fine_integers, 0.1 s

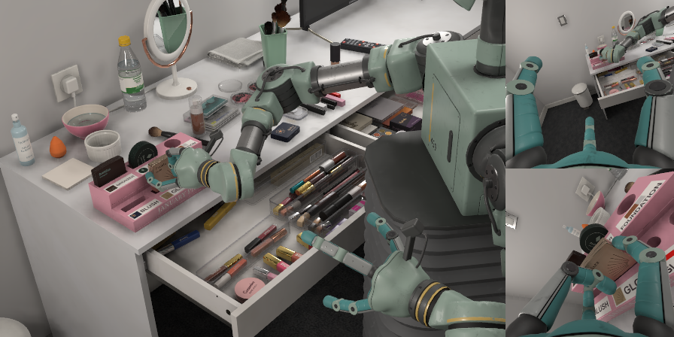R 652 -293 102, 68 -72 -16, -14 8 -99, 65, tips 0 28 103, 42 21 147, -41 21 147. L 344 267 258, 61 -79 -7, -76 -61 22, 142, tips 0 82 147, 71 -41 147, -71 -41 147. Base. Camera 482 1070 953, -2 -83 -55, -100 7 -6
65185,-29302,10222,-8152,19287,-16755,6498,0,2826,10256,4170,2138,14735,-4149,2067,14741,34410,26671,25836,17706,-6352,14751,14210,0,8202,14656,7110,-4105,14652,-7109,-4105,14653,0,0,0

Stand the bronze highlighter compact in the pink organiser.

65214,-29284,9534,-8146,19224,-16802,4996,0,2801,10281,2987,1888,14625,-2985,1776,14610,34414,26691,25840,17722,-6367,14749,14210,0,8202,14656,7110,-4105,14652,-7110,-4105,14652,-12,5,-2
